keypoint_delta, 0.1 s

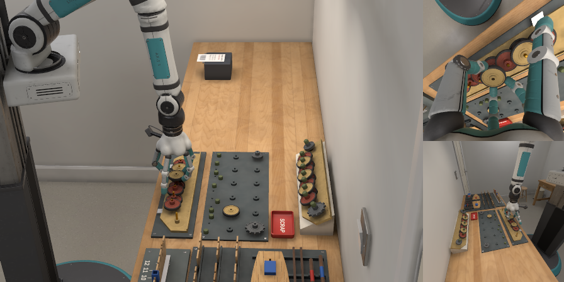R -150 1110 1635, 0 100 0, 100 0 -3, 45, tips 0 -30 145, 100 -33 140, 18 24 146, -19 26 146, -89 -29 145. Base. Camera 1173, -2 52 85, 100 4 0

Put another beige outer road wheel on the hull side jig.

R500500500515500500485500501t500520490i500500500m487487492r513483490l500500500 B500500500
